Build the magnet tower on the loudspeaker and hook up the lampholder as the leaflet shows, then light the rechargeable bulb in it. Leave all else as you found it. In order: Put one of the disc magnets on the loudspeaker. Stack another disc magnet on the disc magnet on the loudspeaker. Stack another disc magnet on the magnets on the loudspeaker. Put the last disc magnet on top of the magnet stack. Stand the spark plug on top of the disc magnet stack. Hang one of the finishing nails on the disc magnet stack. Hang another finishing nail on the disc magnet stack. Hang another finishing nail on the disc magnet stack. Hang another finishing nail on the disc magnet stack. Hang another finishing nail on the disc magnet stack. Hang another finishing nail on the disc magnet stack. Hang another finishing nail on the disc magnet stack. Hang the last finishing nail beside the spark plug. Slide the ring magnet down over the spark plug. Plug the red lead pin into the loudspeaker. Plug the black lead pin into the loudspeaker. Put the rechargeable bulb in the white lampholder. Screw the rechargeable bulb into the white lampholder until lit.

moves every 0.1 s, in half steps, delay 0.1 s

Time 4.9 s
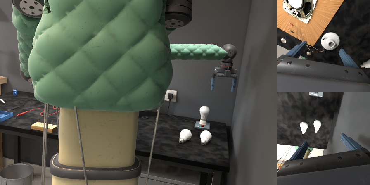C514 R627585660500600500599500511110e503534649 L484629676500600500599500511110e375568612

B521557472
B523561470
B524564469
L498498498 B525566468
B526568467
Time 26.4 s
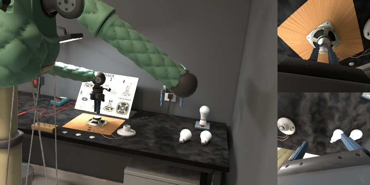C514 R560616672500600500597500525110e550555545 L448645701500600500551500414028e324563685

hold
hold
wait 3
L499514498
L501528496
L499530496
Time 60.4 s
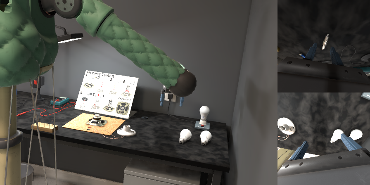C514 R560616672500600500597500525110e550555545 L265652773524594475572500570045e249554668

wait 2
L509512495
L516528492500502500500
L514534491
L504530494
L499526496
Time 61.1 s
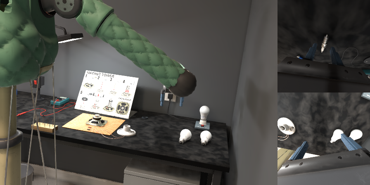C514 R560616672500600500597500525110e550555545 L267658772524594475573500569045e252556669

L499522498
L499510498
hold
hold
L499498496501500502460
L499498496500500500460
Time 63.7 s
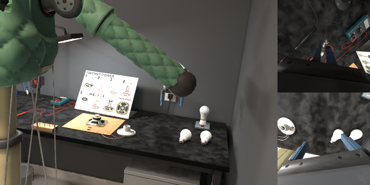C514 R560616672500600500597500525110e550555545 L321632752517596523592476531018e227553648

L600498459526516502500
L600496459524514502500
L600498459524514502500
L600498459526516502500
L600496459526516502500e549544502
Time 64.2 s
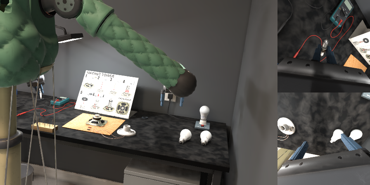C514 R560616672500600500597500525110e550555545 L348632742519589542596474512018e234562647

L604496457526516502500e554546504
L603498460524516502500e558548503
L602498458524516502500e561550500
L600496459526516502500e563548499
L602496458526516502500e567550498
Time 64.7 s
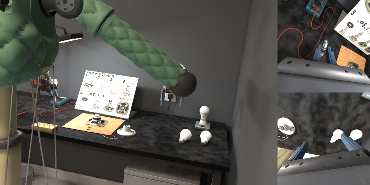C514 R560616672500600500597500525110e550555545 L375632732525578557597475492018e247574646

L600496459524514502500e569548497
L601496456524514502500e573546498
L601496456526516502500e573544496
L600496459526516502500e573540496
L602494458524516502500e577538496
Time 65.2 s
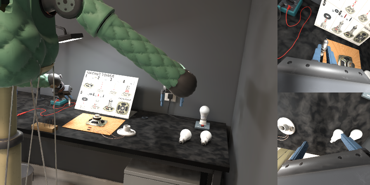C514 R560616672500600500597500525110e550555545 L402632721532564569595481474018e263586644

L603494456524516502500e579536496
L599496457524516502500e577532496
L601494456526516502500e581530495
L601494456526514502500e582528497
L599494455524514502500e582524497
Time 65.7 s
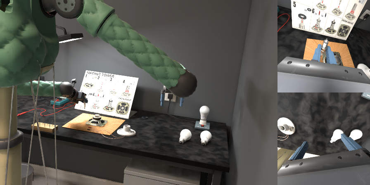C514 R560616672500600500597500525110e550555545 L430631710541549577590492457018e282595642

L582496463520514502500e570518499
L566496471517512500500e557512499
L542496481511508500500e540508501
L523496488506504500500e529504503
L508496493e517500505
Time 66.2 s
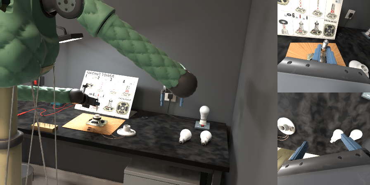C514 R560616672500600500597500525110e550555546 L448630703548538579586500448018e297600641

L502496495
hold
hold
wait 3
L496496499
hold
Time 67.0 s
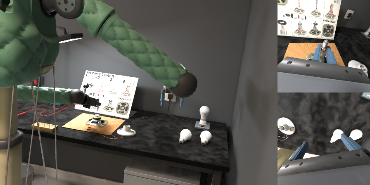C514 R560616672500600500597500525110e550555545 L449630702548537579585500448018e298600641

L496498499
hold
hold
L499510498
L500522500
L497520499
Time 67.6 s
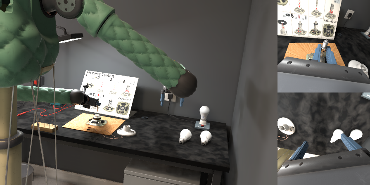C514 R560616672500600500597500525110e550555546 L449632702548537579586500448018e298600640

L497514499
L497510499
L497508499
L497504499
hold
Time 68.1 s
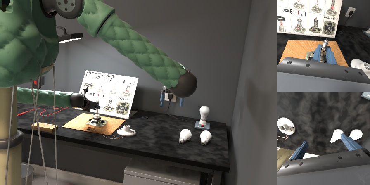C514 R560616672500600500597500525110e550555546 L449636702548537579586500448018e298601639

hold
L499496498500500500510
hold
hold
L497498499
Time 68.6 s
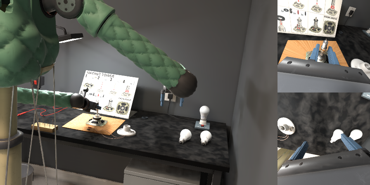C514 R560616672500600500597500525110e550555546 L449637702548537579586500448028e299601639

hold
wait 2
L483486476e489498500
L467478454e472500493
L451482445491498503500e463498490
L442494450480496509500e464496494
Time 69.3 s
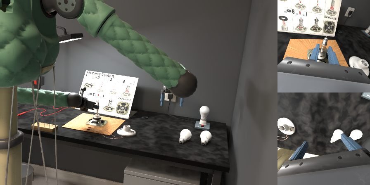C514 R560616672500600500597500525110e550555546 L445634697548538579586500448028e295601637

L441502459470494512500e468492500
L439510464467492514500e472492504
L439510466467492514500e476492504
L437510465465492514500e475492502
L439510464465492514500e480492503
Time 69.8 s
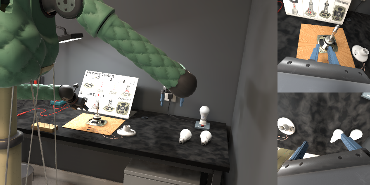C514 R560616672500600500597500525110e550555546 L430636686538563568589496454028e284599636

L438510462465492514500e480490503
L438510462465492516500e482492502
L436508463465490516500e484492501
L436508463465490514500e484494501
L438508462467492514500e484494501
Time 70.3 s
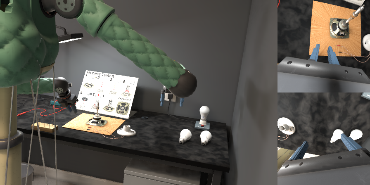C514 R560616672500600500597500525110e550555546 L414639677523585547593495462028e276597635

L437508460465492516500
L436506463465492516500
L438506462465492514500
L438506462465492514500
L440504462467492514500
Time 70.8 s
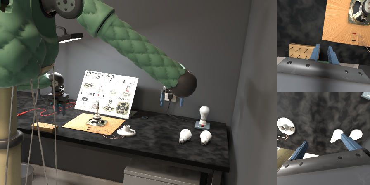C514 R560616672500600500597500525110e550555546 L398641667509598520595497470028e270596633

L446502468470492512500
L462502475478494510500
L478502485487496507500
L488500491
L492500496496500501500e503496509
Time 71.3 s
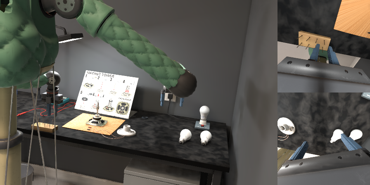C514 R560616672500600500597500525110e550555546 L388642661500600501597500475028e265595631

L496498499498500501500
hold
hold
hold
hold
L501514496
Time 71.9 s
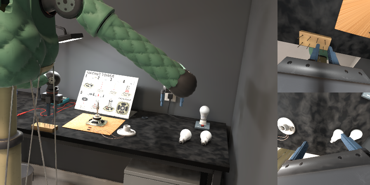C514 R560616672500600500597500525110e550555546 L388642661500600500597500475028e265594631

L504528494
L502530495
L499522498
L498512501
hold
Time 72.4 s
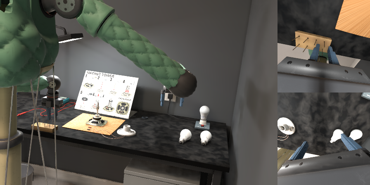C514 R560616672500600500597500525110e550555546 L389649660500600500597500475028e266595630

hold
L499498498
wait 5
L499498498500500500472
hold
hold
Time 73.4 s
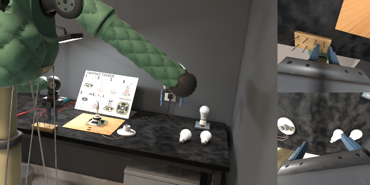C514 R560616672500600500597500525110e550555546 L389649660500600500597500475028e266596630

hold
hold
hold
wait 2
L497466499
L503436503
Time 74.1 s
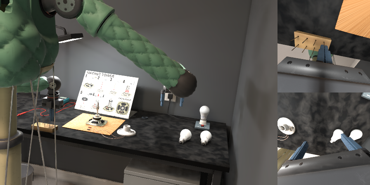C514 R560616672500600500597500525110e550555546 L389649660500600500597500475001e266596630

L529428517
L557444531
L584466545502500499500e594508552
L592488551e603506551
L599498554
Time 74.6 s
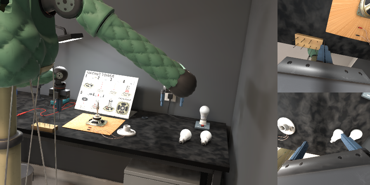C514 R560616672500600500597500525110e550555546 L400635666500600500597500475001e278596638

L597498553
L597498553
L597498553502500499500
L598498555
L594500552
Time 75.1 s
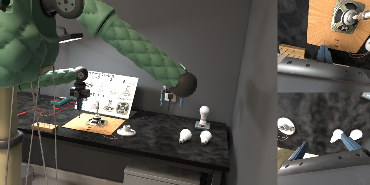C514 R560616672500600500597500525110e550555545 L426636681500600501597500476001e305597648

L584500547503500497500e594478533
L564500539
L537502527
L516506516
L502506512
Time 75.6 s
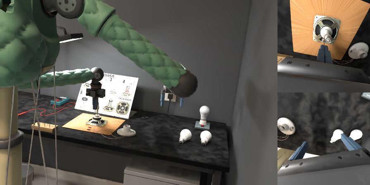C514 R560616672500600500597500525110e550555545 L446637693500600502597500475001e325593654

L500506511
L501504508
L502502506
hold
L497498499
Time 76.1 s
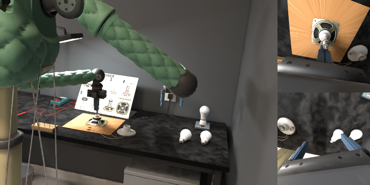C514 R560616672500600500597500525110e550555545 L447639695501600502597500475001e326592655

hold
hold
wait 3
L496498499
hold
hold
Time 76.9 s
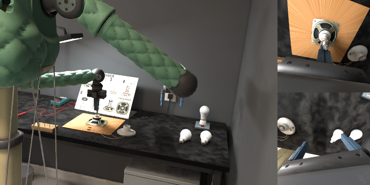C514 R560616672500600500597500525110e550555545 L447639695501600502597500475001e326592655

L497498499
L497498499501500502510
L497498499501500502509
L497498499500500500500
hold
hold
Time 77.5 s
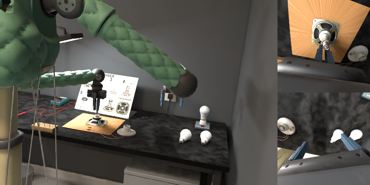C514 R560616672500600500597500525110e550555545 L447639695501600502597500475009e326592655

hold
hold
hold
L499496498
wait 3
L487486475500500500503
L473478454500496500500
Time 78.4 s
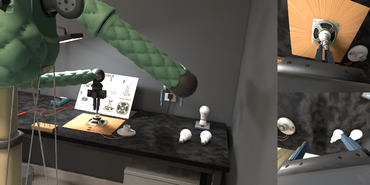C514 R560616672500600500597500525110e550555545 L447639695501600502597500475009e326592655

L444486448500484500500
L418498454500474500500
L403506458498468501500e425528456
L402506462498466501500e425524456
L400510463498464501500e423522450
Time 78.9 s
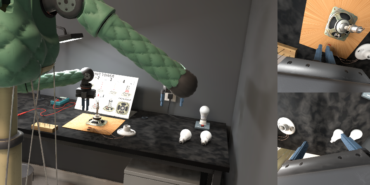C514 R560616672500600500597500525110e550555545 L429637683500600502600500495012e311598646

L402510462500466500500
L399510459498466501500
L402508462498466501500
L402508462498466501500
L402508462500466500500e425504442
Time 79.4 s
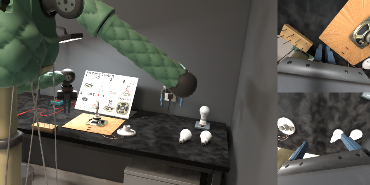C514 R560616672500600500597500525110e550555545 L403640673500600501597500526012e289603630

L405508465500468500500e428498445
L410508468500470500500e432496445
L436506474498478501500
L458504483498486501500
L480500490
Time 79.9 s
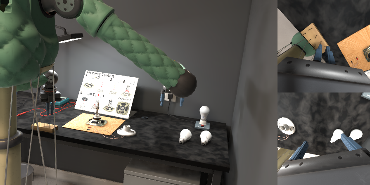C514 R560616672500600500597500525110e550555546 L383642665500600500587500549012e269603614

L490498495501498502500
L495498498
hold
hold
hold
L497498499
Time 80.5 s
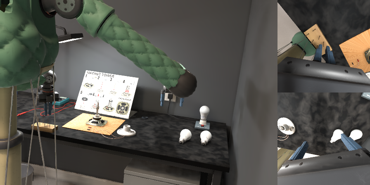C514 R560616672500600500597500525110e550555546 L381642664500600500586500551012e267603612

hold
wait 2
L497514499
L497528499
L497530499
L497522499
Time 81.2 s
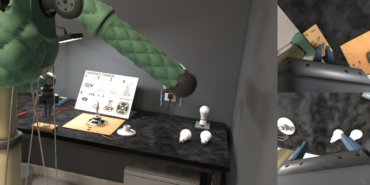C514 R560616672500600500597500525110e550555546 L381646665499600500586501551012e267603611

L497512499
hold
hold
L497498499501500497487
hold
hold
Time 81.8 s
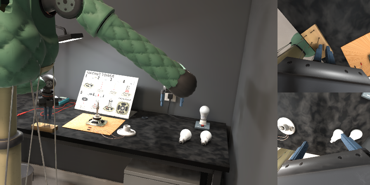C514 R560616672500600500597500525110e550555546 L381649665500600500586500551009e267603610

hold
hold
hold
hold
L499470498
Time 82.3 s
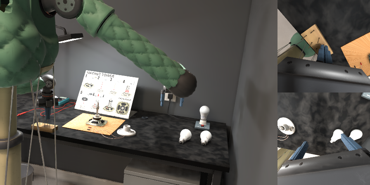C514 R560616672500600500597500525110e550555546 L381649665500600500586499551001e267603610

L503442501
L519430517e533500539
L539434533498500501500e557504554
L563456552e583508562
L576484560e593510561
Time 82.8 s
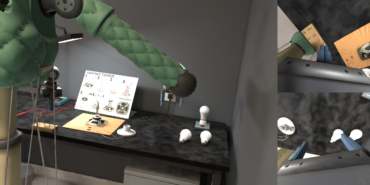C514 R560616672500600500597500525110e550555546 L387635669500600500586500551001e272603616

L580496565e595506560
L581496567e597500559
L580494565e596494556
L580494565499500498500e596492556
L580496565e593488554
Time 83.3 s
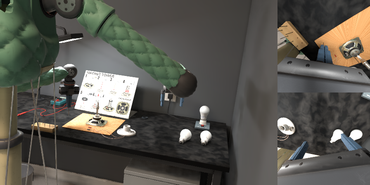C514 R560616672500600500597500525110e550555546 L408634687500600499586501551001e295604631

L578496566e593482554
L581496567e594478552
L582496565e596474549
L584498553e595474543
L582500539501500497500e593474535
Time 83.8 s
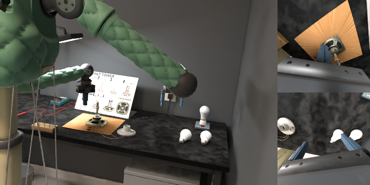C514 R560616672500600500597500525110e550555545 L430634705500600498586501551001e318600644

L569504521e576480522
L548506504e557486512
L527508493e535492503
L511506490
L505506490
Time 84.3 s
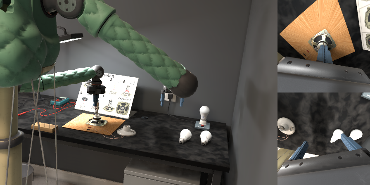C514 R560616672500600500597500525110e550555545 L444637708501600499586500551001e333596648

L505506490
L504504492
L502502493
hold
hold
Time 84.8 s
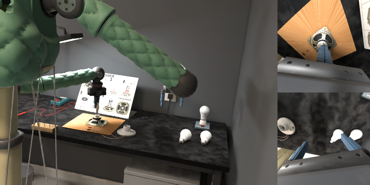C514 R560616672500600500597500525110e550555545 L446638706501600499586500551001e334597647

hold
hold
L497498499500500500510
L497498499500500500509
hold
L497496499
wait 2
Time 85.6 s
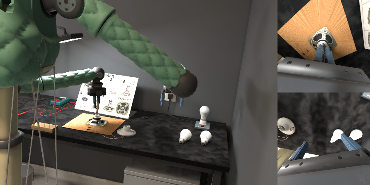C514 R560616672500600500597500525110e550555545 L445638706501600499586500551009e334597646

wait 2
L480486515500500500503
L461476526
L436478505
L420490466
L416500436e424526465
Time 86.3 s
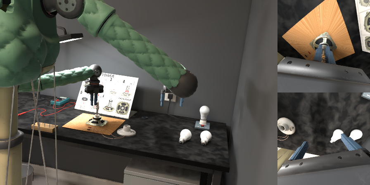C514 R560616672500600500597500525110e550555545 L439635709501600499586500551012e328597647

L427504424e431524460
L431510418e435524455
L430512416e436522450
L430512416e433520449
L431510418501500502500e435516448
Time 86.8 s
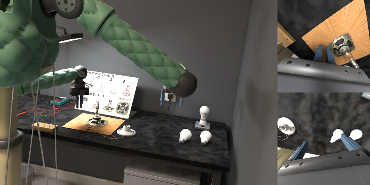C514 R560616672500600500597500525110e550555545 L419637690501600499586499551012e307604635

L431510418e435512448
L431508418e433508449
L431508416e433504447
L433508417e434502449
L434510419e435498448
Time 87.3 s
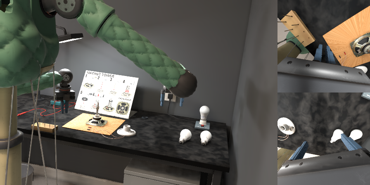C514 R560616672500600500597500525110e550555546 L402640669501600500586500551012e287607620

L439510428e441496453
L456506447e459496468
L471504466
L486500484
L493500492
